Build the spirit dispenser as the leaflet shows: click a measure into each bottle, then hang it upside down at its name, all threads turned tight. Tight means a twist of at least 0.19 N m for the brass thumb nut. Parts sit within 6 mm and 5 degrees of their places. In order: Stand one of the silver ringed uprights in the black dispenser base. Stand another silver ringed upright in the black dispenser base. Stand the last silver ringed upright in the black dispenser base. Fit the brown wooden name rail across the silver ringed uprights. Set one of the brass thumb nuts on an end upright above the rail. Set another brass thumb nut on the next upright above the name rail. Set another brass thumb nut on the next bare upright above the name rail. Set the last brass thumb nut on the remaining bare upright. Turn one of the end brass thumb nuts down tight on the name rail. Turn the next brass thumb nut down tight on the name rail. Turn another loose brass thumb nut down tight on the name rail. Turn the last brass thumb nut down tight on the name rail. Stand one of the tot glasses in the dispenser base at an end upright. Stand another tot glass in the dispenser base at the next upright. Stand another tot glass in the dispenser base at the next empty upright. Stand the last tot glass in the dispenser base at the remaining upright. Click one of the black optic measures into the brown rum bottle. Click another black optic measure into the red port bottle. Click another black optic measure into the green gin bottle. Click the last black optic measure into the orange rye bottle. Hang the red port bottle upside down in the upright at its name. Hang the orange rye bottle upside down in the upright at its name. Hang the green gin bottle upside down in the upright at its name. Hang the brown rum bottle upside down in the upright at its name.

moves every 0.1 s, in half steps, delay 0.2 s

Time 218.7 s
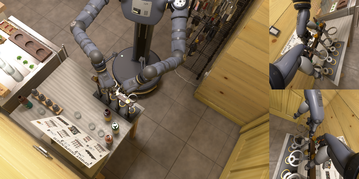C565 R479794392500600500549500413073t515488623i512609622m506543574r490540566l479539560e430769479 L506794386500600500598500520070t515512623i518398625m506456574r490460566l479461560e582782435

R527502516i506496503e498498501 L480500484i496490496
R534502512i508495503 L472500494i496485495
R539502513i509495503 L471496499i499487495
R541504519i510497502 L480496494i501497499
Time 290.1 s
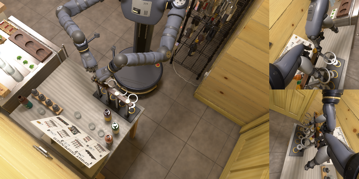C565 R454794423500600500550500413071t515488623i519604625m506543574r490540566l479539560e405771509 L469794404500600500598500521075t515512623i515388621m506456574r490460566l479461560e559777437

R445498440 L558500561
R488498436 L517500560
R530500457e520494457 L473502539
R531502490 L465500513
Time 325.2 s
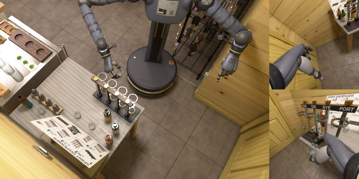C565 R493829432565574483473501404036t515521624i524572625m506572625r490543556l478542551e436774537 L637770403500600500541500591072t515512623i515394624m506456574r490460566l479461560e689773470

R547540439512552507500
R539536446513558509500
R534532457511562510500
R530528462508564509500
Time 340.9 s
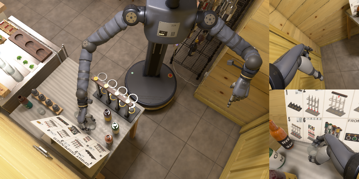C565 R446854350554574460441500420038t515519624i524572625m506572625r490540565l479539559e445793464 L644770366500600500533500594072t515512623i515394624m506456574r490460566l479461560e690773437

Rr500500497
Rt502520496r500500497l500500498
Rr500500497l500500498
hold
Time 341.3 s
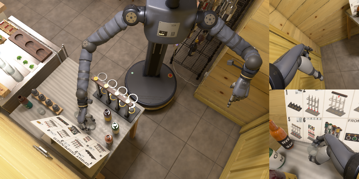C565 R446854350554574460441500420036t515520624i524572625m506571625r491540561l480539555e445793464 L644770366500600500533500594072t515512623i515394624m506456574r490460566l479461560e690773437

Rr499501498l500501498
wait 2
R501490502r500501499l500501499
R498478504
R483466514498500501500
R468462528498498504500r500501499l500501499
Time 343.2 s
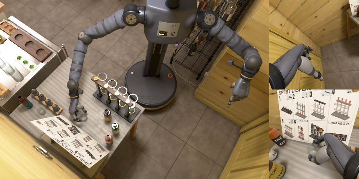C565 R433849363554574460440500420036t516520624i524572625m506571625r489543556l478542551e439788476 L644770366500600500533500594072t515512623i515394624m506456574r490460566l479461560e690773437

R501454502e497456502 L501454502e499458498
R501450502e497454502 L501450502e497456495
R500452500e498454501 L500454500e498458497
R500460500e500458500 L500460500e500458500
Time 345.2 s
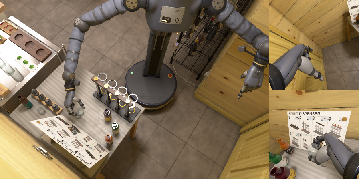C565 R432820364554574460440500420036t516520624i524572625m506571625r489543556l478542551e438757475 L644740366500600500533500594072t515512623i515394624m506456574r490460566l479461560e690743437

R458524576501516494500
R463528590501524490500
R474532597500530486500
R491534601499536484500
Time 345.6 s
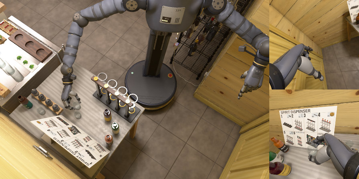C565 R424824377552573455433502426036t516520624i524572625m506571625r489543556l478542551e437756484 L644740366500600500533500594072t515512623i515394624m506456574r490460566l479461560e690743437

R510536601500540481500
R529540598500540478500
R543540594500538478500e504480554 L500500500
R556538588502536480500e507488548
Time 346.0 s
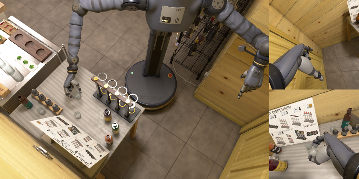C565 R423831398546566440415512448036t515520624i524572625m506571625r489543556l478542551e435750501 L644740366500600500533500594072t515512623i515394624m506456574r490460566l479461560e690743437

R568536580503534482500e510496541
R577532572503530486500e515508538
R584530565502528489500
R590528556504528491500
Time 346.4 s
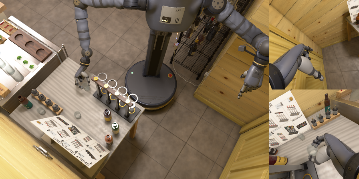C565 R436839417537560429407526473036t515520624i524572625m506571625r489543556l478542551e436748511 L643740366500600500533500594072t515512623i515394624m506456574r490460566l479461560e690743436

R595524549504526495500
R598522539504524500500
R603520532507522503500
R606516518509520506500t501520495m499492498
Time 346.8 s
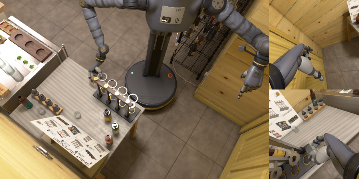C565 R456845429525561424405531494036t515520624i524572625m506571625r489543556l478542551e443755520 L643740366500600500533500594072t515512623i515394624m506456574r490460566l479461560e690743436

R608512505509520511500
R607508489510520515500
R603504472512518519500
R595500452513516520500
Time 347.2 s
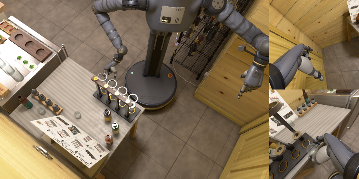C565 R479848432508567426404525512036t515520624i524572625m506571625r489543556l478542551e459774525 L643740366500600500533500594072t515512623i515394624m506456574r490460566l479461560e690743436

R581494434512514523500
R559490417511510521500
R536490408508506516500e561542406
R512496411499502510500e534524416
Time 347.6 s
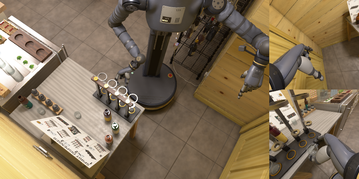C565 R498848420488573433403507524036t515520624i524572625m505571625r489543556l478542551e484794514 L644740366500600500533500594072t515512623i515394624m506456574r490460566l479461560e690743436

R496500422491500508500e519512436
R486502433484500508500e509506451
R485504443482500505500e504504462
R489504460485500502500e500502474
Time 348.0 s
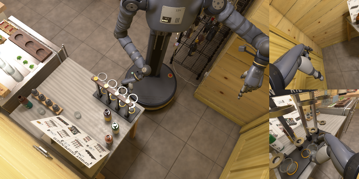C565 R500847401480570431404499526036t515520624i524572625m505571625r489543556l478542551e494801496 L644740366500600500533500594072t515512623i515394624m506456574r490460566l479461560e690743437

R492502477489500502500
R495500489
hold
hold
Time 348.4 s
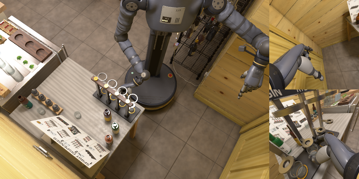C565 R498848393479562425404499527036t515520624i524572625m505571625r489543556l478542551e495802490 L644740366500600500533500594072t515512623i515394624m506456574r490460566l479461560e690743437

hold
hold
R499506503
R499512503498500501500
R499510503
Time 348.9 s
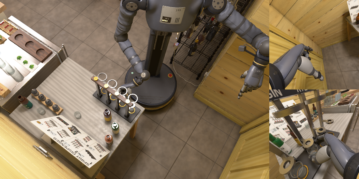C565 R497848393479562425404499527036t515520624i524572625m505571625r489543556l478542551e495802490 L644740366500600500533500594072t515512623i515394624m506456574r490460566l479461560e690743437

R499506503
R500504504502500499500
R500500504506500498500
R500498500514500496500
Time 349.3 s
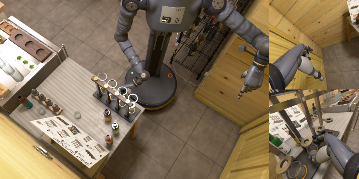C565 R497850394479562424404499527036t515520624i524572625m505571625r489543556l478542551e495802490 L644740366500600500533500594072t515512623i515394624m506456574r490460566l479461560e690743437

R498500494520500494500
R498500489520500494500
R496500490516502495500
hold
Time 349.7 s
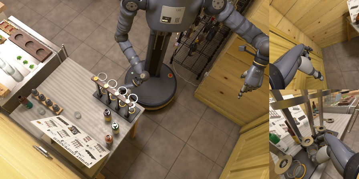C565 R497850393481570432404499526036t515520624i524572625m505571625r489543556l478542551e496802489 L644740366500600500533500594072t515512623i515394624m506456574r490460566l479461560e690743437

R500500500503500501500
hold
hold
hold
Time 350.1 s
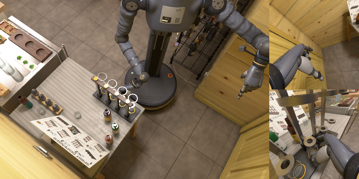C565 R497851393481575436404499527036t515520624i524572625m505571625r489543556l478542551e496802487 L644740366500600500533500594072t515512623i515394624m506456574r490460566l479461560e690743437

Rt502515497i499491498m500493498
Rt501505499i500497499m500498499
Rt500499500i500501500m500501500
Rt500498500i500502500m500502500
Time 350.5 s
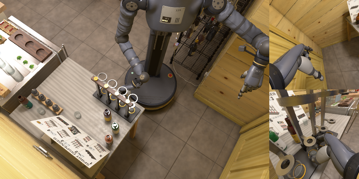C565 R497851393481574436404499527037t515520624i524572625m506571625r489543556l478542551e496802487 L644740366500600500533500594072t515512623i515394624m506456574r490460566l479461560e690743437

Rt500497500i500503500m500503500
Rt500496500i500504500m500504500
Rt500493500i500508500m500509500r500498504l500498504
R500500500l500499503
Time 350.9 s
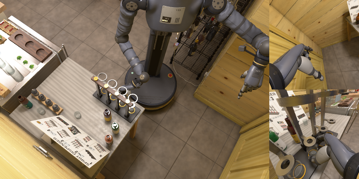C565 R497851393481574436404499527042t515517624i524575625m506574625r489543556l478542551e496802487 L644740366500600500533500594072t515512623i515394624m506456574r490460566l479461560e690743437

Rt500497500r500498507l501498506
Rm501501500r500500504l501500503
Rr500500502l500500503
Rr500500502l500500502
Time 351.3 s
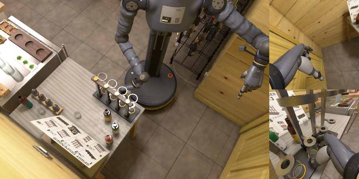C565 R497851393481574436404499527056t515511624i524582625m506582625r490541561l478540556e496802487 L644740366500600500533500594072t515512623i515394624m506456574r490460566l479461560e690743437

hold
Rr500500502
Rr500500502l501500501
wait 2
R502492506r500499501
R504482517
R507468529
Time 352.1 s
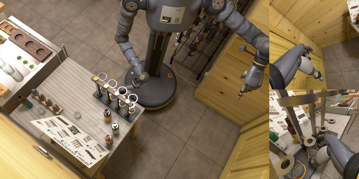C565 R497851393481574436404499527056t515511624i524582625m507582625r490541565l479540559e496802487 L644740366500600500533500594072t515512623i515394624m506456574r490460566l479461560e690743437

R511458540499498498500e484496534
R509456551496494498500e472492549
R500462564493490497500e459484566
R484480579490480495500e431466589
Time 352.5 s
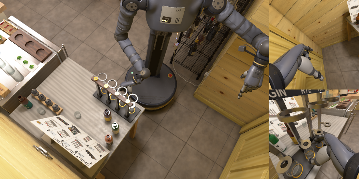C565 R499844398482574436404500526056t515511624i524582625m507582625r490540566l479540559e494801492 L644740366500600500533500594072t515512623i515394624m506456574r490460566l479461560e690743437

R468496587486470492500e402442603
R448508585485466491500e382416594
R431512577485464491500
R417514560486466492500
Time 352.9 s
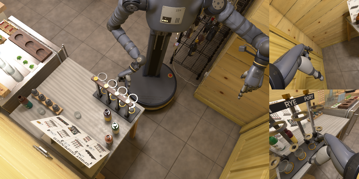C565 R496839415495570429401505511056t515511624i524582625m507582625r490540566l479540559e479794511 L644740366500600500533500594072t515512623i515394624m506456574r490460566l479461560e690743436

R408512542486468492500
R402508525488474493500
R398506511491480496500
R395502496492486498500
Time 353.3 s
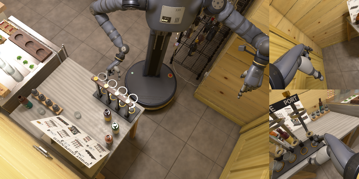C565 R479841428519561423402511484056t515511624i524582625m507582625r490540566l479540559e454770522 L643740366500600500533500594072t515512623i515394624m506456574r490460566l479461560e690743436

R397498483493490500500e460452471
R402496470494496502500e471468469
R408494459497502502500
R411492450498506504500
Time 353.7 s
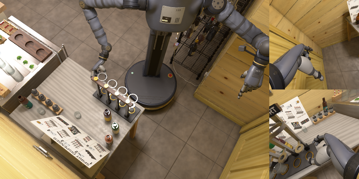C565 R457842428530555422405511471056t515511624i524582625m507582625r490540566l479540559e442755517 L644740366500600500533500594072t515512623i515394624m506456574r490460566l479461560e690743437

R417492441500510504500
R425494434502512506500
R434496426502514506500
R446500418504516507500
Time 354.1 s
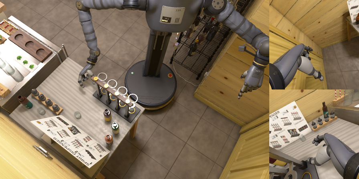C565 R437840417526554420404509474056t515511624i524582625m507582625r490540566l479540559e439753511 L644740366500600500533500594072t515512623i515394624m506456574r490460566l479461560e690743437

R454504413505516508500
R469512413503514508500
R482518416502510506500
R492518436502506506500
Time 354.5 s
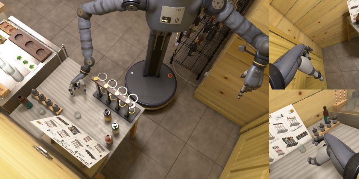C565 R424840399514557419401504485056t515511624i524582625m507582625r490540566l479540559e441762501 L643740366500600500533500594072t515512623i515394624m506456574r490460566l479461560e690743436

R499514461
R501510483
hold
hold
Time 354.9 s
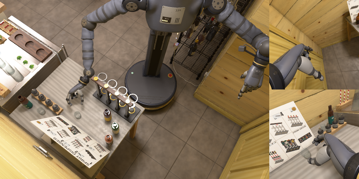C565 R421844384508558419401500490056t515511624i524582625m507582625r490540566l479540559e446772490 L644740366500600500533500594072t515512623i515394624m506456574r490460566l479461560e690743436

hold
hold
R500506493
R500514481
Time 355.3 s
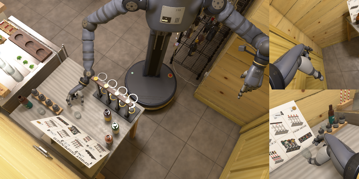C565 R421845384508558419400500490056t515511624i524582625m507582625r490540566l479540559e447772490 L644740366500600500533500594072t515512623i515394624m506456574r490460566l479461560e690743436

R504526465500502500500
R506534454
R506534454
R503528460
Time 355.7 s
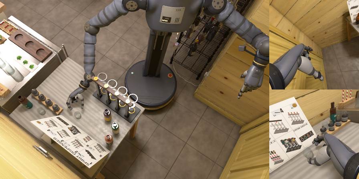C565 R421849378508558419400500491056t515511624i524582625m507582625r490540566l479540559e450776485 L644740366500600500533500594072t515512623i515394624m506456574r490460566l479461560e690743436

R503520475
R503512486
R501504494
hold
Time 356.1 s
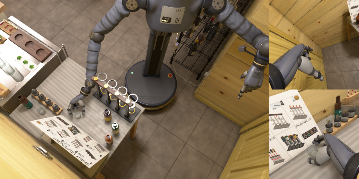C565 R422854371507558419400500491056t515511624i524582625m507582625r490540566l479540559e457782476 L644740366500600500533500594072t515512623i515394624m506456574r490460566l479461560e690743436

R498500501
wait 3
Rt500505500i500495500m500495500
hold
Rt500505500i500495500m500495500
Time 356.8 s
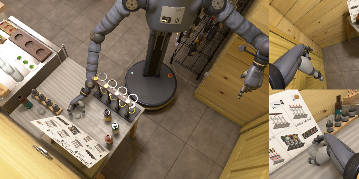C565 R422855370507558419400500491056t515511624i524582625m507582625r490540566l479540559e458782474 L644740366500600500533500594072t515512623i515394624m506456574r490460566l479461560e690743436

Rt500504500i500495500m500495500
Rt500504500i500495500m500495500
Rt500504500i500495500m500495500
Rt500504500i500495500m500495500
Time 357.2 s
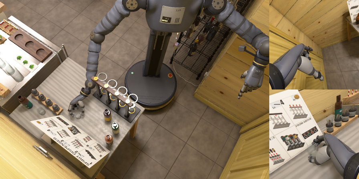C565 R422855370507558419400500491043t515517624i524575625m507575625r490540566l479540559e458782474 L644740366500600500533500594072t515512623i515394624m506456574r490460566l479461560e690743436

Rt500501500i500499500m500499500
Rt501509498i499496499m500497498r500500499
Rt501517496i499493498m499493497r500500497l500500497
Rt502521495i499490498m499491497
Rr500500497l501500497
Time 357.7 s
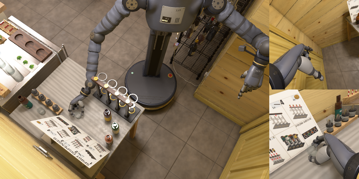C565 R422855370507558419400500491038t515519624i524572625m507572625r490540566l479540559e458782474 L644740366500600500533500594072t515512623i515394624m506456574r490460566l479461560e690743436

Ri499489498m500490497r500500497l501501498
Rl501501498
Rr500500497l500500498
Rt501520496r500501497l500500498
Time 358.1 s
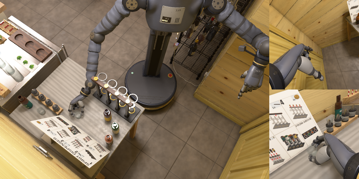C565 R422855370507558419400500491036t515520624i524572625m506572625r490540562l479540555e458782474 L644740366500600500533500594072t515512623i515394624m506456574r490460566l479461560e690743436

hold
Rr500501497l500501498
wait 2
R498490501r500501499l500501499
R498478504
